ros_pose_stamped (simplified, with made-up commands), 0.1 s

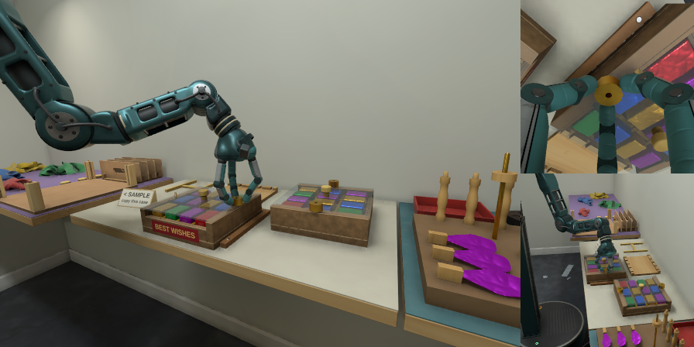R 371 -351 86, 0 1 -100, -23 97 1, 28, tips 0 -21 152, 20 12 153, -19 11 153. Base. Camera -111 -645 261, 88 42 -21, 42 -91 -4
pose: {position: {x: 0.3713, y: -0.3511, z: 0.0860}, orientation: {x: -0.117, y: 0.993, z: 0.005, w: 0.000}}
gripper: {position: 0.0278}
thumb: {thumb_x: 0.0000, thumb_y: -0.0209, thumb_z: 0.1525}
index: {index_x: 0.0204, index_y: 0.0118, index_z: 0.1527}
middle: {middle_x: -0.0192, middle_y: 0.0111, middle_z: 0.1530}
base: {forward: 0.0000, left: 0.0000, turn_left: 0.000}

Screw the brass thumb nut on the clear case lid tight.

pose: {position: {x: 0.3705, y: -0.3509, z: 0.0859}, orientation: {x: -0.060, y: 0.998, z: -0.001, w: 0.002}}
gripper: {position: 0.0122}
thumb: {thumb_x: 0.0000, thumb_y: -0.0199, thumb_z: 0.1525}
index: {index_x: 0.0194, index_y: 0.0108, index_z: 0.1527}
middle: {middle_x: -0.0163, middle_y: 0.0093, middle_z: 0.1527}
